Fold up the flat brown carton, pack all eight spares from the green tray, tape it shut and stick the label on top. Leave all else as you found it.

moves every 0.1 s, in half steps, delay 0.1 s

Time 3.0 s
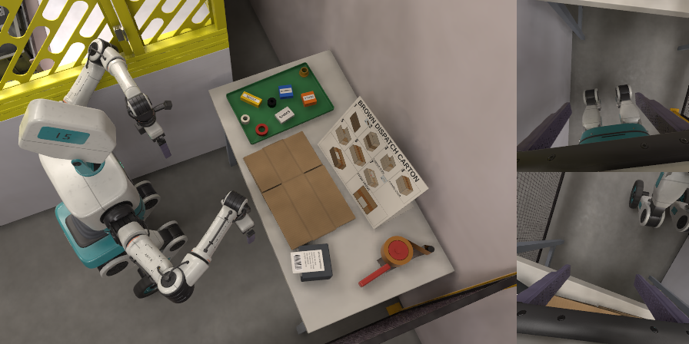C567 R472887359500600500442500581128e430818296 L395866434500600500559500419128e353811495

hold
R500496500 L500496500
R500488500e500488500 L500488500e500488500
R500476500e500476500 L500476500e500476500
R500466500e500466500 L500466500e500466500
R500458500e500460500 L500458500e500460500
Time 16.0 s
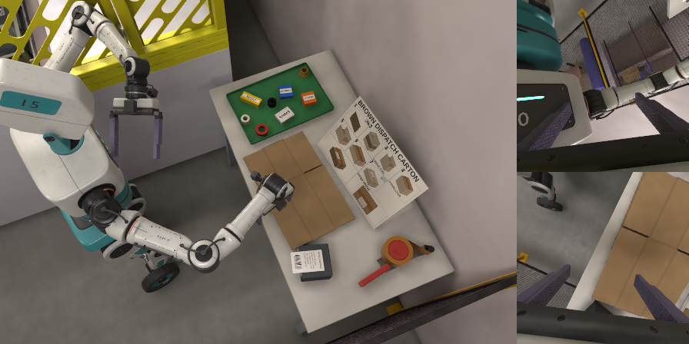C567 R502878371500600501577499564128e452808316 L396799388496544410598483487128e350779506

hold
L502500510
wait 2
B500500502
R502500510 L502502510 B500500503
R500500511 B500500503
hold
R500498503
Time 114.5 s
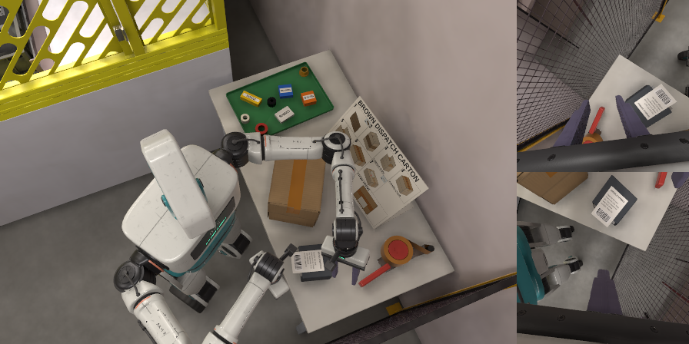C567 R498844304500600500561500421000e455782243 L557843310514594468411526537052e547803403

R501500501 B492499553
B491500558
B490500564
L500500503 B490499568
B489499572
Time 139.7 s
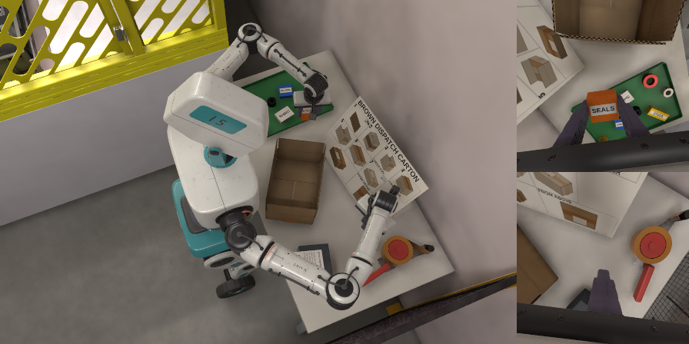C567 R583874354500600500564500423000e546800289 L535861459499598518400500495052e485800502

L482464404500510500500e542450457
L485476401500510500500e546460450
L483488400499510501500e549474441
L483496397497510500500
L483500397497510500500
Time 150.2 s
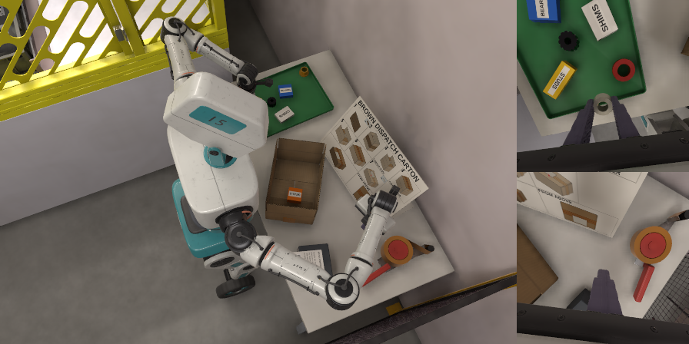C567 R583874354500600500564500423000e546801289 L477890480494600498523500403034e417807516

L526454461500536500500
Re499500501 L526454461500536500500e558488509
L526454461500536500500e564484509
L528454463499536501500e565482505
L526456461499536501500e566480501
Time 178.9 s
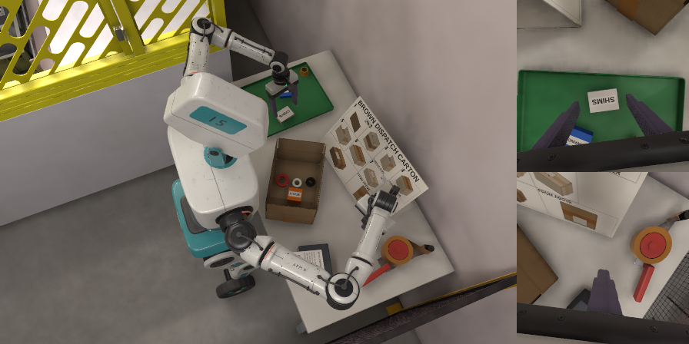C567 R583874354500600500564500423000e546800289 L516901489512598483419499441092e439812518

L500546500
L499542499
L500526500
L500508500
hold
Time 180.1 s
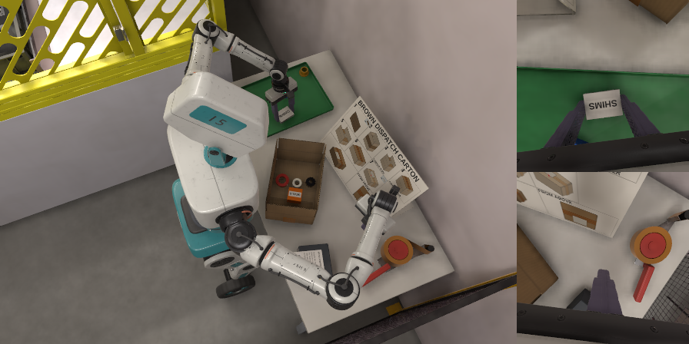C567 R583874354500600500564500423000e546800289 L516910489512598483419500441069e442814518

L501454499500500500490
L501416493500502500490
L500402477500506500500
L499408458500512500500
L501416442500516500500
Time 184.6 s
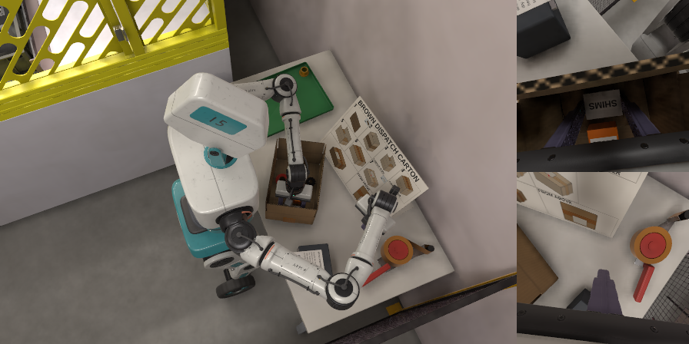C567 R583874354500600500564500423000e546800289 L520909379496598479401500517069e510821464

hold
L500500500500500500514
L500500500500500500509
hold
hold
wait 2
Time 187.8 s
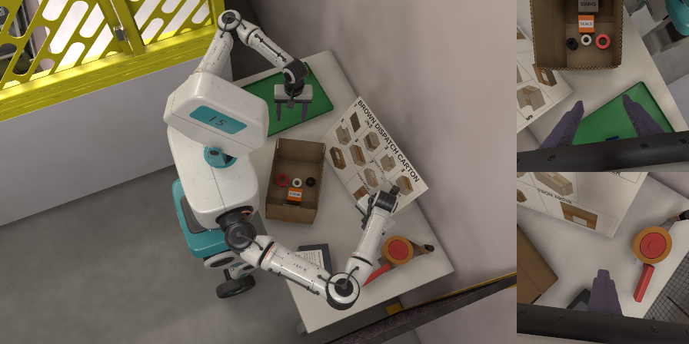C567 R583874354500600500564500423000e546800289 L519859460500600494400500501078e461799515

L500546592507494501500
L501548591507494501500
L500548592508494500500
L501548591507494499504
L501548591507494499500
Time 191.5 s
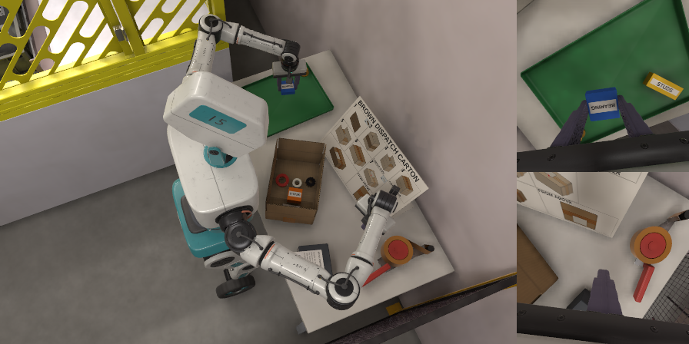C567 R583874354500600500564500423000e546799289 L520888506500600507400500491057e448807518

L510446409500508500500
L510446409499510501500
L510444409499510501500e544476490
L510446409499508501500e548474488
L510446409499508501500e551474485
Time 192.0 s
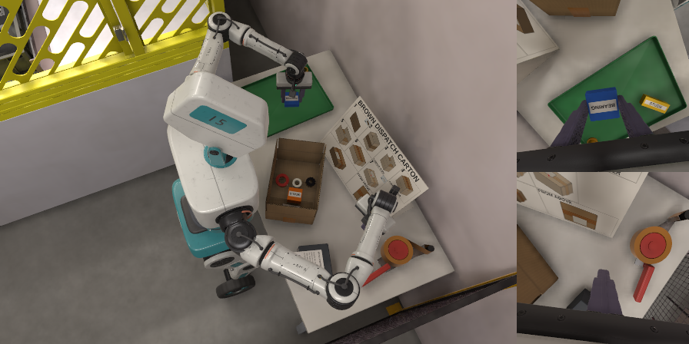C567 R583874354500600500564500423000e546800289 L522872481500600508400500500057e459802516

L512446408499508499500
L510448409500508500500
L510450409499510501500
L512456405497510500500
L512466402500508500500
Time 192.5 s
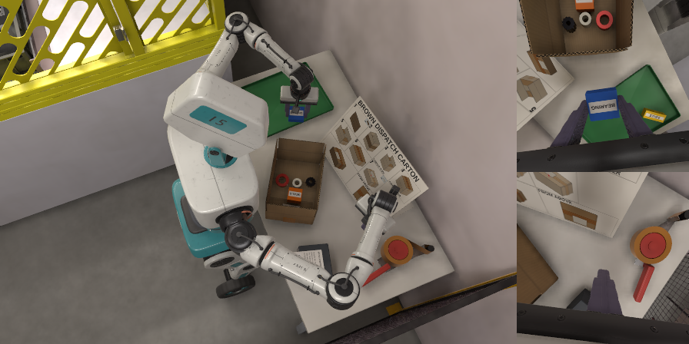C567 R583874354500600500564500423000e546800289 L525858455501600507400500509057e476796508

L513478398500508500500e574474444
L513490395497508500500e570480440
L511500397499510499500e567492437
L510504404499508499500e561494434
L506502439
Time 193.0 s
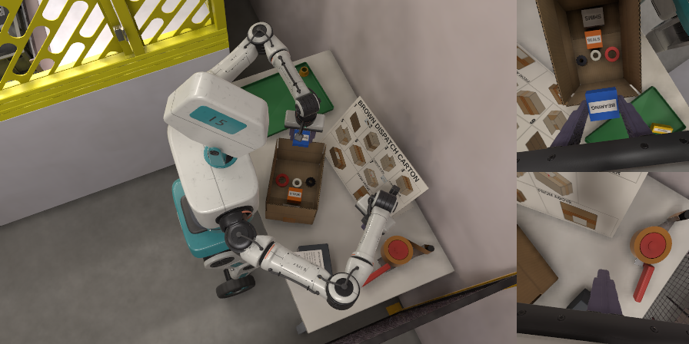C567 R583874354500600500564500423000e546800289 L529856427501600508401500516057e496791490

hold
hold
L500500503500502500500
hold
hold
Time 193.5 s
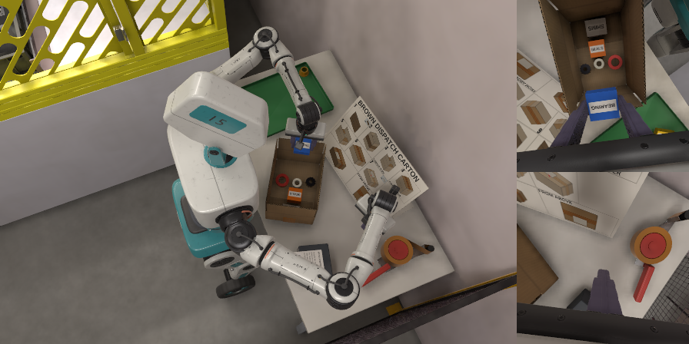C567 R583874354500600500564500423000e546800289 L529856425501600507402500517057e497791489

L500544500
L500590500
L500608500
L500604500e504548501
L499604499
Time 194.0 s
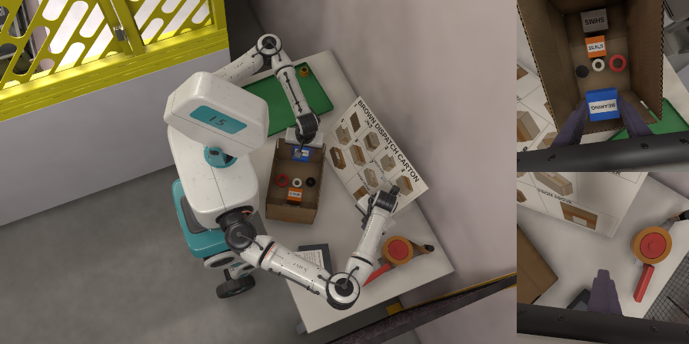C567 R583874354500600500564500423000e546800289 L529878425501600507402500517057e499802489

L500602500
L500602500
L500598500
L497570500
L499538501
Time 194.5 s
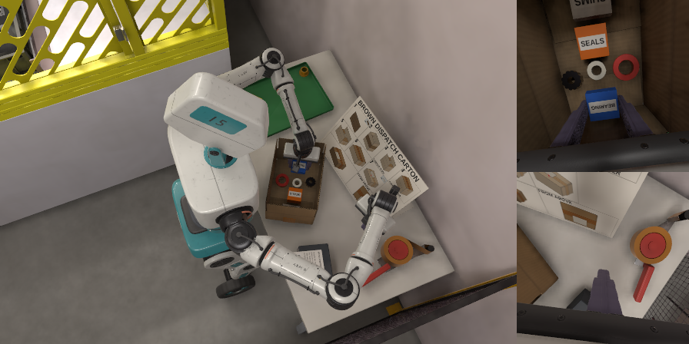C567 R583874354500600500564500423000e546800289 L529905425501600507402500517057e500817486

L500522500
L500520500
L500512500
hold
hold
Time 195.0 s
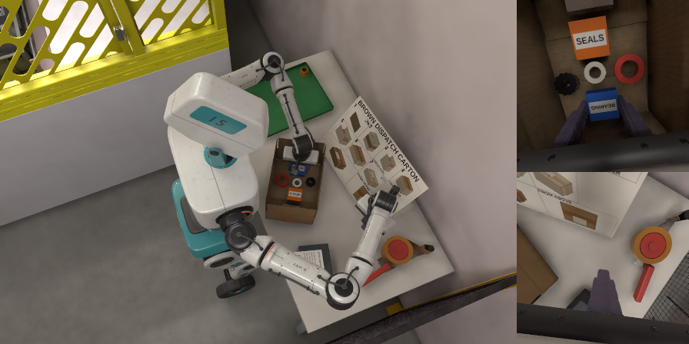C567 R583874354500600500564500423000e546800289 L529909425501600507402500517057e500819486

L500500500500500500514
L501500499500500500509
hold
hold
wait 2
L499476501
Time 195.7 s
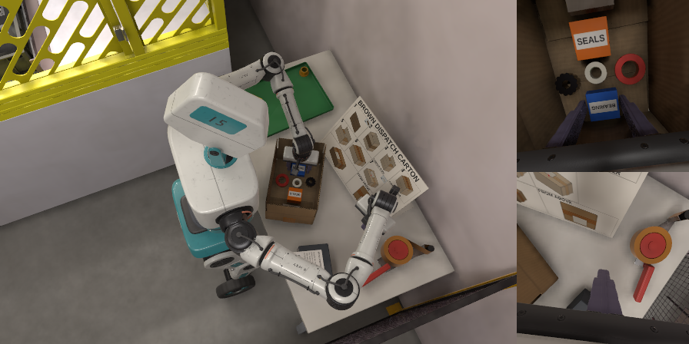C567 R583874354500600500564500423000e546800289 L529909425501600507402500517066e500819486

L500432500e501456507
L500402500
L500394500
L499394501
L500394500
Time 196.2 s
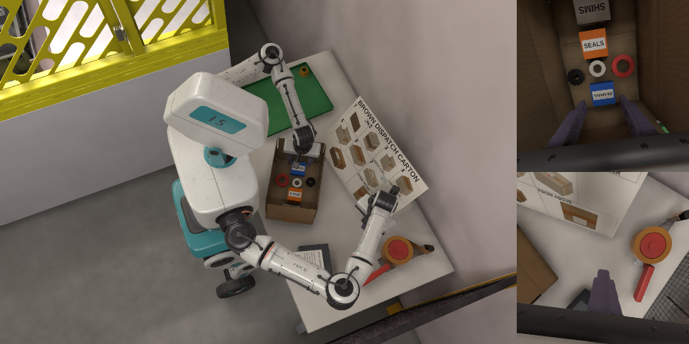C567 R583874354500600500564500423000e546800289 L529887425502600507402501517066e499806489

L499394501e493440504
L499394504
L489408520499500501500
L472430548494504503500
L458456571494508503500
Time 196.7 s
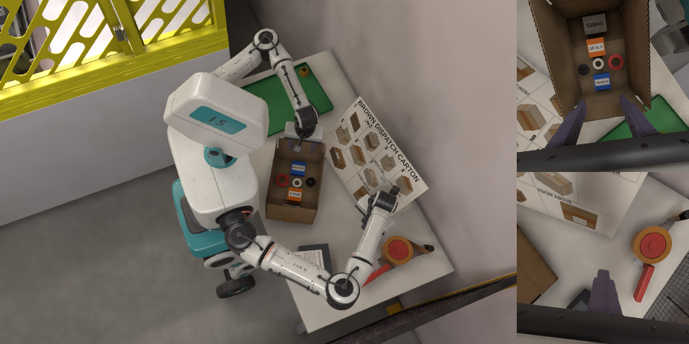C567 R583874354500600500564500423000e546800289 L527859428502600506402501518066e492793494

L450482585494508503500
L449502590492508503505e400516573
L447514588492510503500e392518565
L447524588493510504509
L450534585493508504500
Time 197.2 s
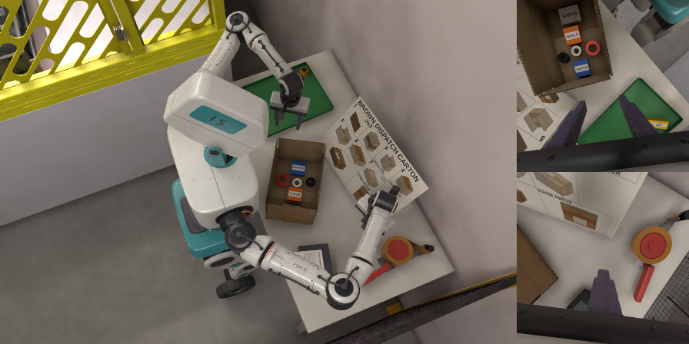C567 R583874354500600500564500423000e546800289 L513857452500600498404501527066e464798513

L453542583494508503516
L454546581494510503500
L454548581493510504514
L453548580493508504500
L451548581496508504507
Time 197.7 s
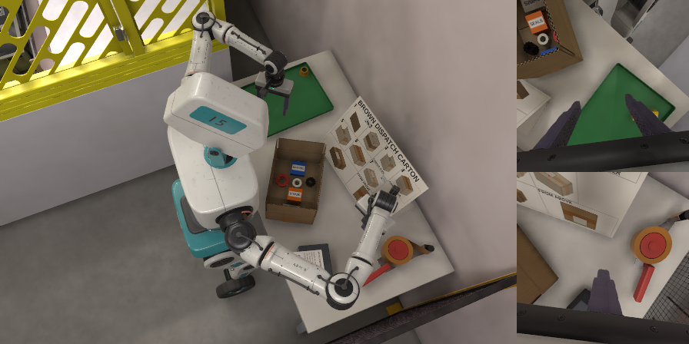C567 R583874354500600500564500423000e546800289 L500870474497599490406500535088e434806518

L454548581494510503500
L454548581494510503507
L453550580494508503500
L453548580494508503507
L453548580494510503500
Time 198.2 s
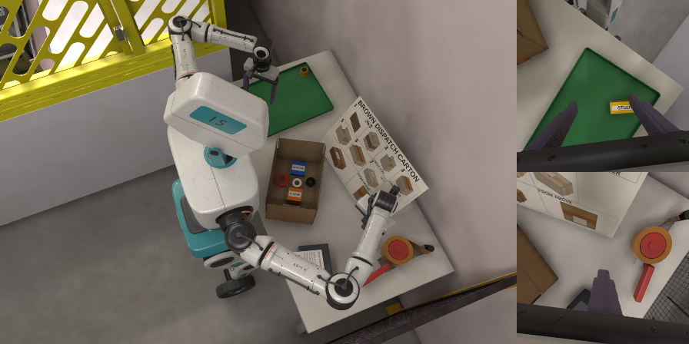C567 R583874354500600500564500423000e546800289 L487883497493598484409500542109e416807515

L464538563494508503500
L483516528
L497502506
hold
hold
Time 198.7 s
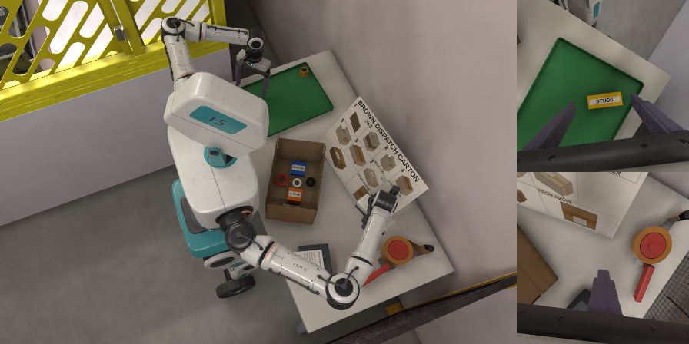C567 R583874354500600500564500423000e546800289 L480889507490598481411500546109e414807515

hold
L500536503500502500496
L499570504
L497570503500502500500
L499556501
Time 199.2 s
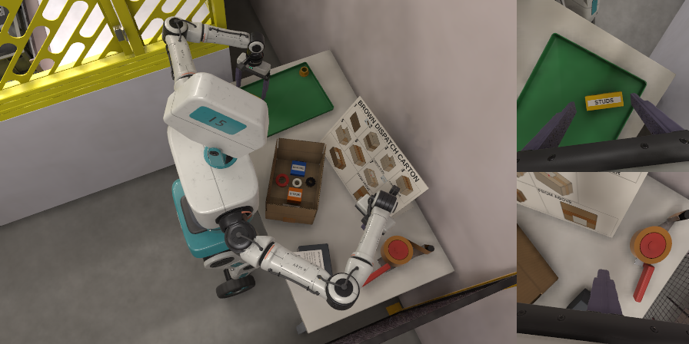C567 R583874354500600500564500423000e546800289 L480899508490598481412500547105e417808516

L500548500
L500542500
L501524501
hold
L500500500
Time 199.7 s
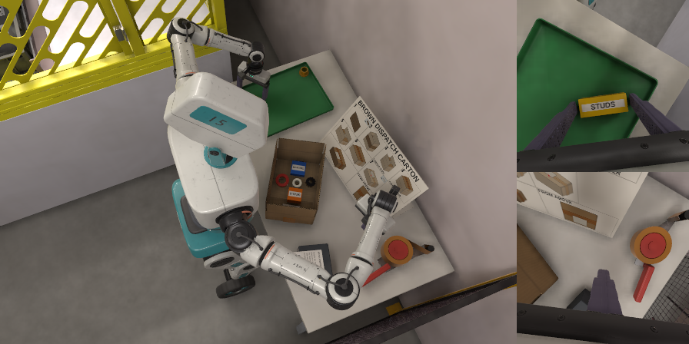C567 R583874354500600500564500423000e546800289 L480909508490598481412500548105e420810516

L500500500500500500460
L500500500500500500460
L500500500500500500460
hold
L500500500500500500460
L500500500500500500490
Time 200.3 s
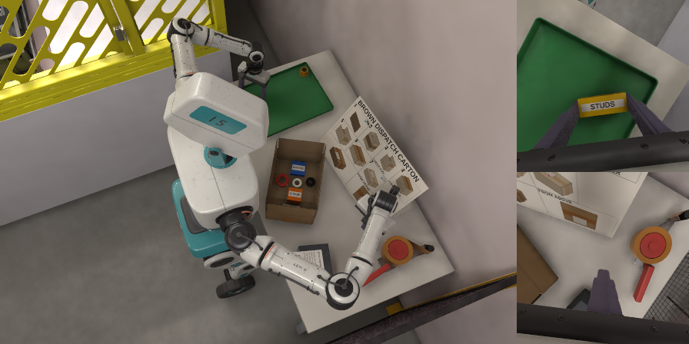C567 R583874354500600500564500423000e546800289 L480909508490598481412500548089e420810516

L500492500500500500490
L500456497500500500490
L504418493500498500500
L511412477500488500500
L519424457500478500500
L528438440499472501500
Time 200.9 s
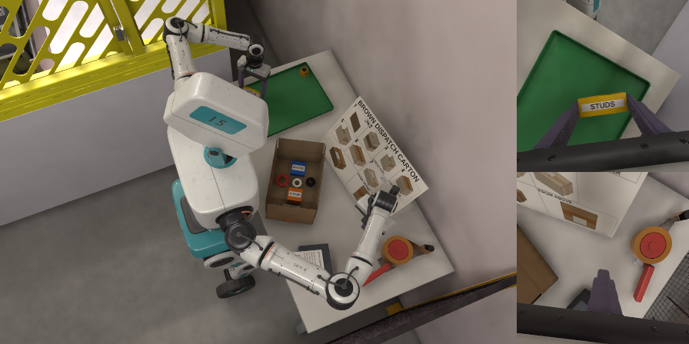C567 R583874354500600500564500423000e546800289 L482893504492598482409500542089e415807515

L532446430499466501500
L534448427499464501500
L534448427499464501500
L534450427499466499500e531496508
Re499496501 L534450427499466499500e535490507
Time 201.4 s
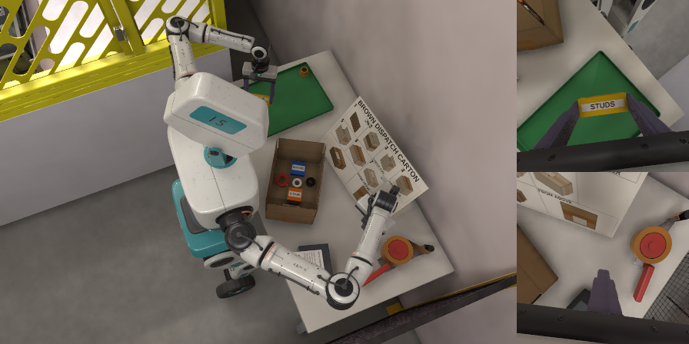C567 R583874354500600500564500423000e546800289 L491878485498598480401500511089e420807516

L534448427497464500500e544492509
L534450427499464501500e551492508
L534450427500464500500e559488505
L534450427499464499500e565482502
L534456427497464500500e571480499
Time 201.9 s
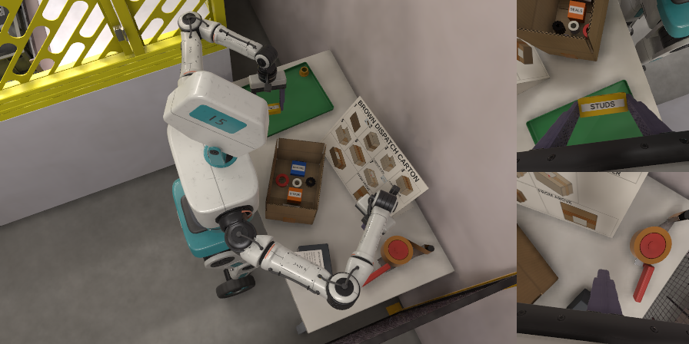C567 R583874354500600500564500423000e546799289 L501864465505598481403500477089e436803518

L536464426499464501500
L536470423499464501500
L539476420499464499500
L540486419499464499500
L540494416499464499500e599470462
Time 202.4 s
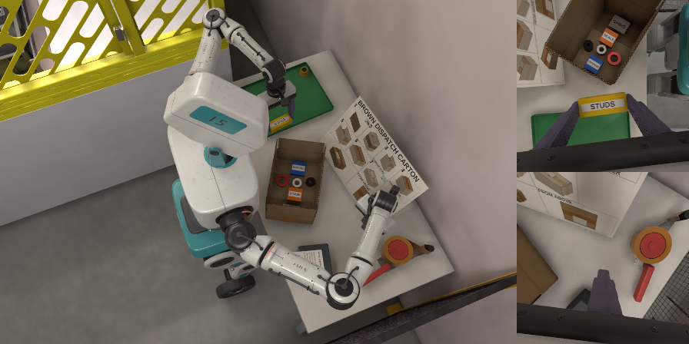C567 R583874354500600500564500423000e546800289 L511855444511598484417500445089e462797514

L541498415499464499500
L541500415499464499500
L541502415497464500500
L541502415497464500500
L540502416499464499500
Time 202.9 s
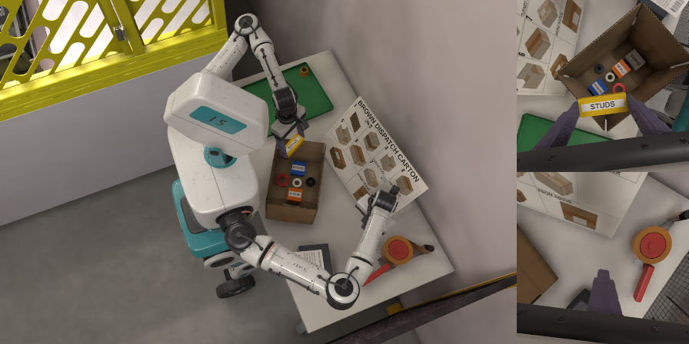C567 R583874354500600500564500423000e546800289 L523856420516598488440500420089e489790497

L540500416499464499500
L541500415499466499500e563480410
L541500415499466499500e554480407
L540500416499464499500e546486408
L537502422499466499500e537492410
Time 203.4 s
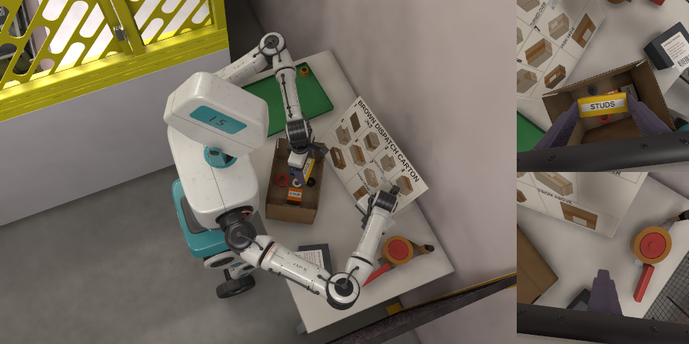C567 R583874354500600500564500423000e546800289 L534856396519598494471500404089e507785471

L522500452499480499500
hold
hold
hold
hold
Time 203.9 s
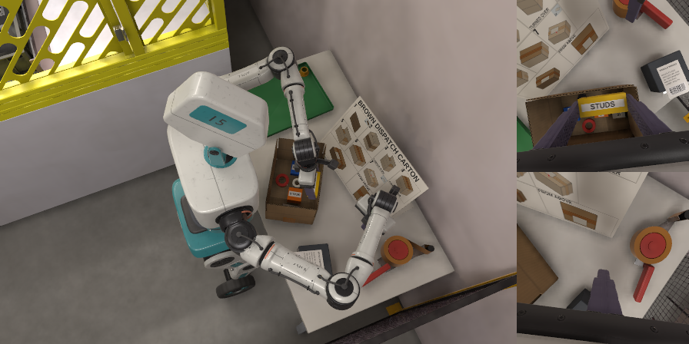C567 R583874354500600500564500423000e546799289 L538856388521598496483500401089e509785464

hold
L500544500
L500590500
L500606500
L500604500
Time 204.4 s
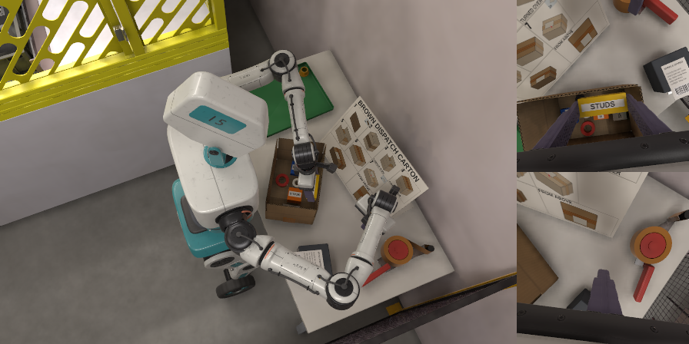C567 R583874354500600500564500423000e546799289 L538869388520598497483500401089e511793463

L500604500e508548491
L500602500
L500602500
L500596500
L500568500
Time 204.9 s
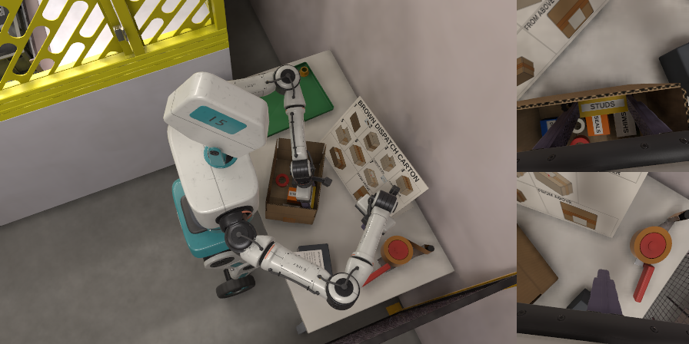C567 R583874354500600500564500423000e546800289 L538898388520598497483500401089e513809460

L500538500
L500524500
L499520501
L500512500
hold
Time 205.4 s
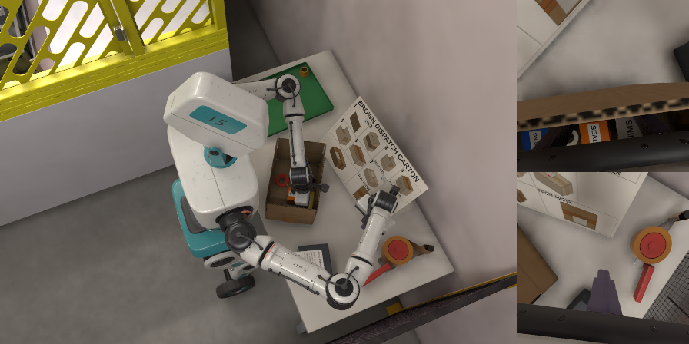C567 R583874354500600500564500423000e546800289 L538908388521598496483500402089e513814459

hold
hold
L499500501500500500514
L499500501500500500509
hold
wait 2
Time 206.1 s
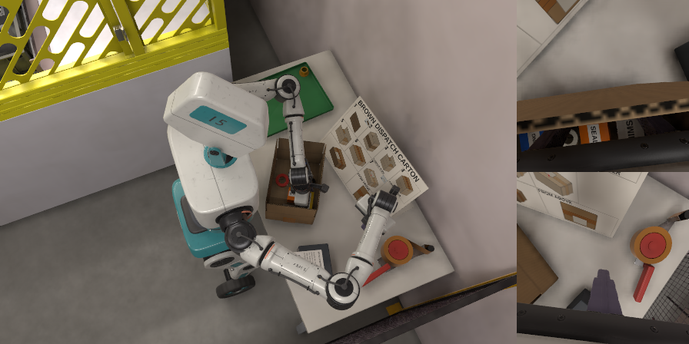C567 R583874354500600500564500423000e546800289 L538909388521598496483500402100e513814459

hold
L501474499e501480501
L501430499e501454507
Re500500500 L500402500e499438513
L499396501e496436513
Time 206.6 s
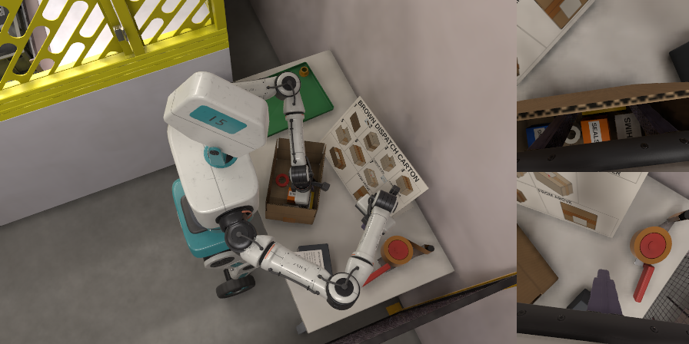C567 R583874354500600500564500423000e546800289 L538898388521598496483500401098e513806461

L500394500
L500394500
L500396500
L501396504
L500410520501506501500e483452520
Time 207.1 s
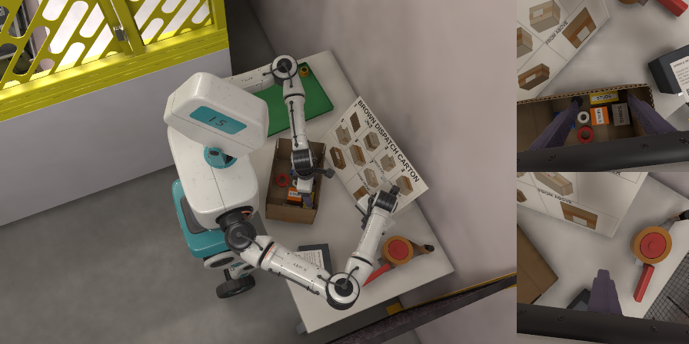C567 R583874354500600500564500423000e546800289 L538869388521598496483500402098e510790464

L501432542503516503500
L502458566501526504500
L502482586501532504500
L503496598503536506500
L501500599504536504500
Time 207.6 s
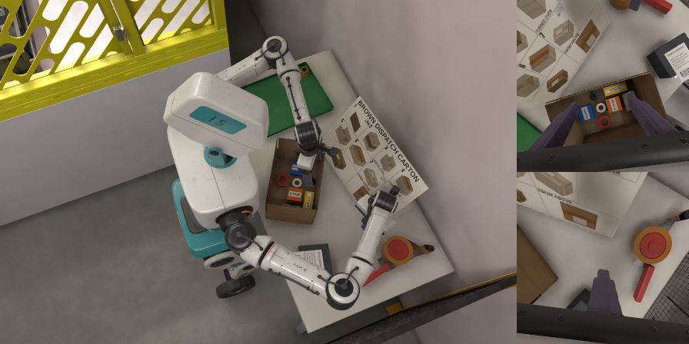C567 R583874354500600500564500423000e546800289 L538855405517598493462500408098e501788483

L501500599504536504500e449510570
L501500599504536504500
L504500599504536504500
L503500598504536504500
L501502599504536504500
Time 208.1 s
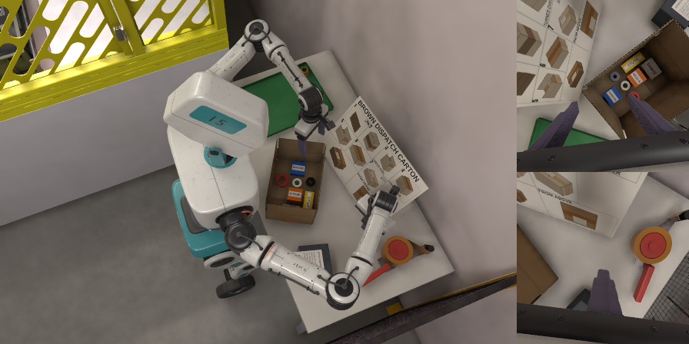C567 R583874354500600500564500423000e546800289 L539855433510599491432501427098e486793501

L500508598504538504500
L503514598506538503494e455510532
L501520596507536501500
L501526593507536501489
L501530593506536500500
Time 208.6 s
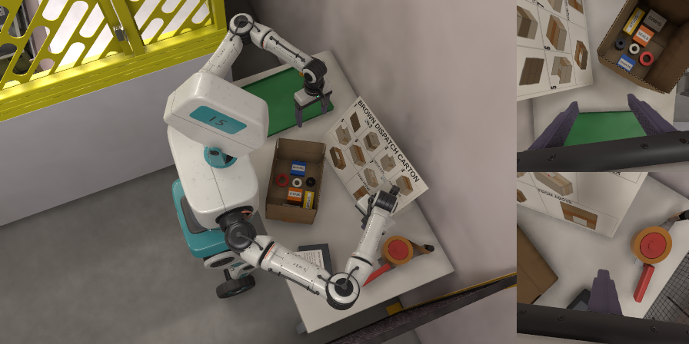C567 R583874354500600500564500423000e546800289 L539859460505600492411501455098e474798509

L503534595507536499488
L503534595507538499500
L503534592507538499495e475508512
L501534591507536499500
L501534593507536499495
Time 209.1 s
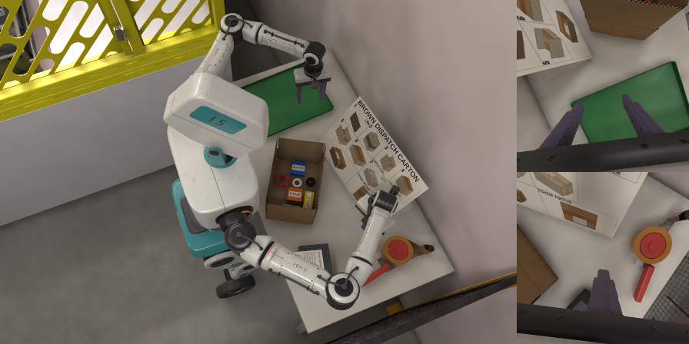C567 R583874354500600500564500423000e546799289 L539868486503600496401503489077e465802513

L501536593506536500500
L503534592506536500495
L504532593507538499500
L501534593507538499495
L501534593507536499500
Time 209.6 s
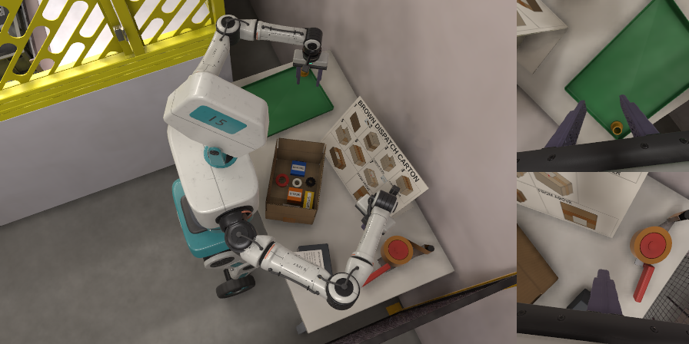C567 R583874354500600500564500423000e546799289 L539878512503600500403502525062e463806514

L503534592507536499495e504508499
L504534593507538499500e510506496
L504534593507538499495
L503534592507536499500
L504524571504528499500
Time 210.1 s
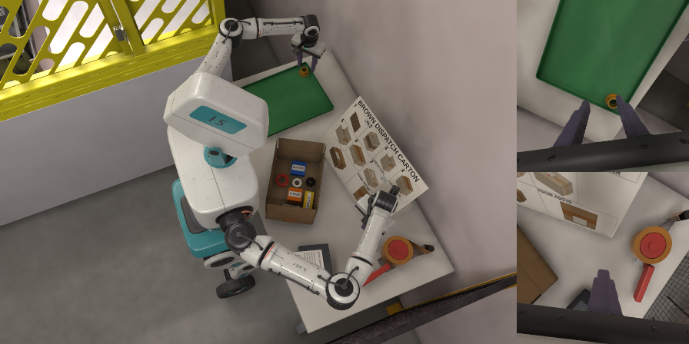C567 R583874354500600500564500423000e546800289 L540887538504600504418501557052e467810513

L503512531504514499500
L503502506
hold
hold
hold
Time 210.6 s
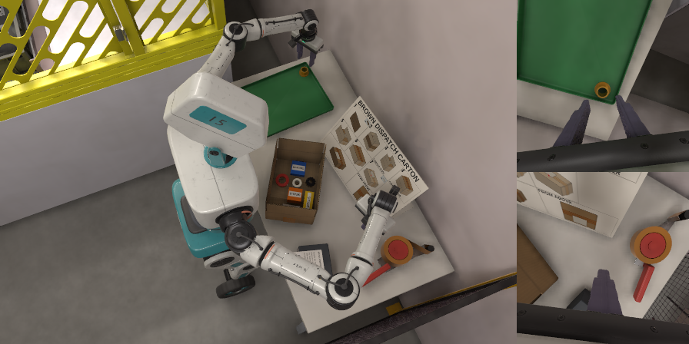C567 R583874354500600500564500423000e546800289 L540890545505600506423500564052e468811512

L500530497500500500489
L500558497
L499564499
L500554500
L500552500
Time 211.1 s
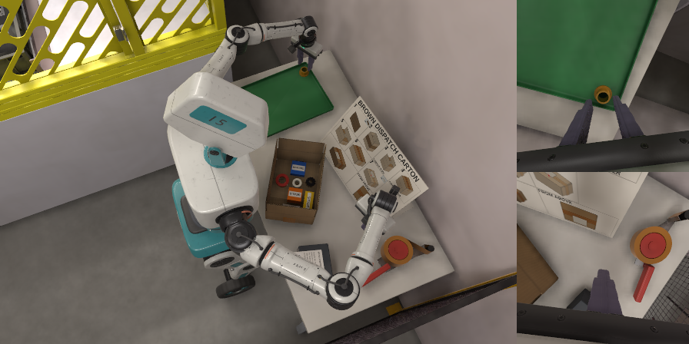C567 R583874354500600500564500423000e546800289 L540901544504600506423500564041e470817511

L501550499
L500532500
hold
L500500500
L500500500500500500460
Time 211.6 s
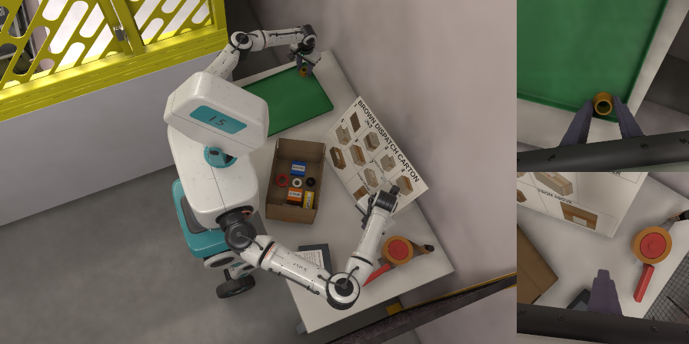C567 R583874354500600500564500423000e546800289 L540910544505600506423500564041e472821509

hold
hold
hold
L500492500
L500454497e489470511
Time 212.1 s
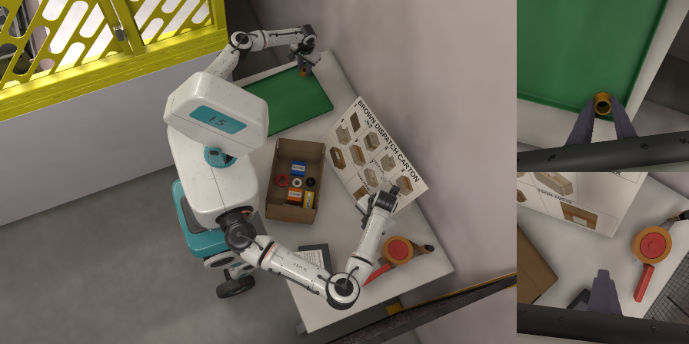C567 R583874354500600500564500423000e546800289 L540909544504600505423500564030e472820509

L499416493500498500500e476452519
L493414470500486500500e468454522
L488432444499476501500
L485448427499470501500
L481458417499464501500
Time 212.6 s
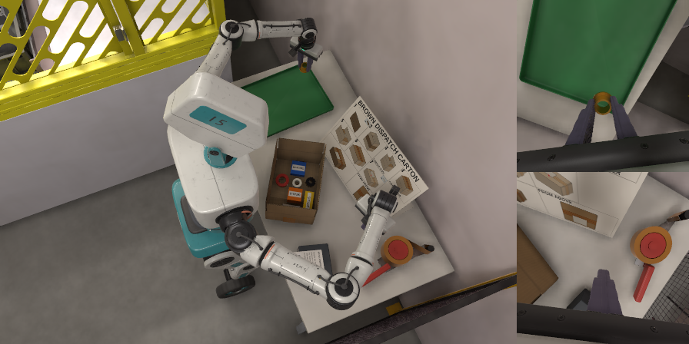C567 R583874354500600500564500423000e546800289 L538890533504600507414500551030e462809514

L479462413497462500500
L481462411497464500500
L482462410499464501500
L482462410499462501500
L481462411499462501500e501482499
